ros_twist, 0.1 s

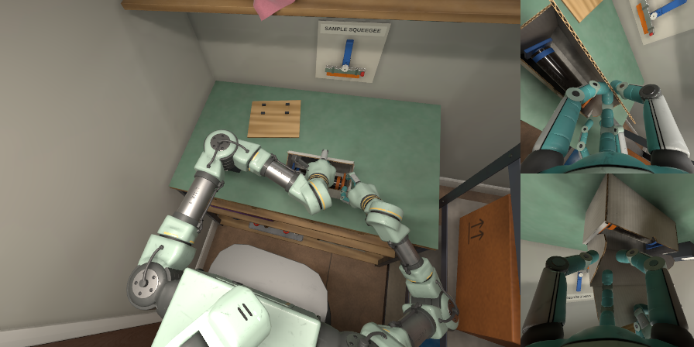R 530 -156 166, 61 39 -69, -22 92 32, 30, tips 0 -23 146, 20 12 147, -20 12 146. L 548 -51 254, 78 5 -63, 62 3 78, 0, tips 0 13 145, 5 -2 145, -5 -2 146. Base. Camera 136 -98 1040, 35 27 -89, 33 -93 -15

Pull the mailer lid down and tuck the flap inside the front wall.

right_twist: {linear: {x: 0.098, y: -0.116, z: -0.007}, angular: {x: -0.44, y: -0.04, z: 0.63}}
right_gripper: {position: 0.030}
right_thumb: {thumb_x: 0.000, thumb_y: 0.000, thumb_z: 0.000}
right_index: {index_x: 0.000, index_y: 0.000, index_z: 0.000}
right_middle: {middle_x: 0.000, middle_y: 0.000, middle_z: 0.000}
left_twist: {linear: {x: 0.000, y: 0.000, z: 0.000}, angular: {x: 0.00, y: 0.00, z: 0.00}}
left_gripper: {position: 0.045}
left_thumb: {thumb_x: 0.000, thumb_y: 0.000, thumb_z: 0.000}
left_index: {index_x: 0.000, index_y: 0.000, index_z: 0.000}
left_middle: {middle_x: 0.000, middle_y: 0.000, middle_z: 0.000}
cmd_vel: {linear: {x: 0.000, y: 0.000}, angular: {z: 0.00}}
